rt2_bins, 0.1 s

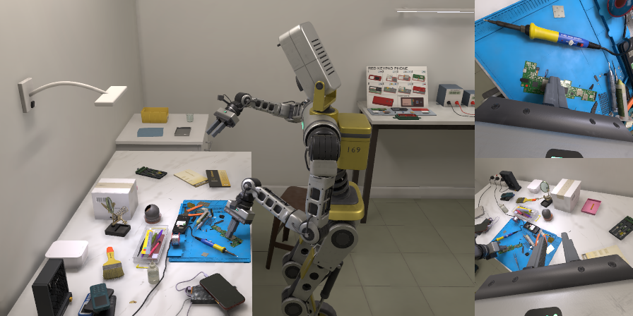R 490 -230 297, 61 55 -57, 67 -74 0, 30. L 370 133 21, 37 25 -89, 76 -63 14, 0. Base. Camera 189 1608 991, 9 -91 -40, -99 -10 0

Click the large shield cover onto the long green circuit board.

0 128 128 128 128 128 128 185 127 129 126 130 133 128 255 128 128 128
